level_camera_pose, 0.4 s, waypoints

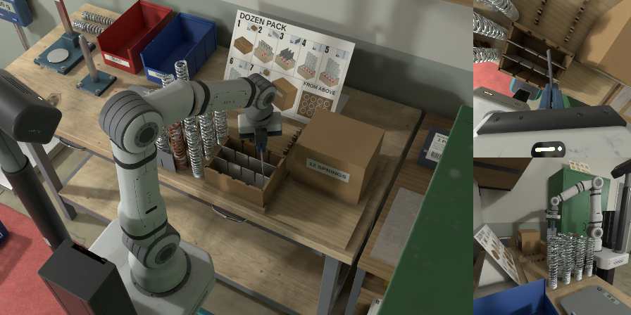R 17 1086 939, 2 100 6, 100 -3 4, 2. Base. Camera 1300, -4 77 64, 100 5 0
R504772485502600506600497504002 B500500500

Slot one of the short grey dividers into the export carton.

R485773498504600508592499462000
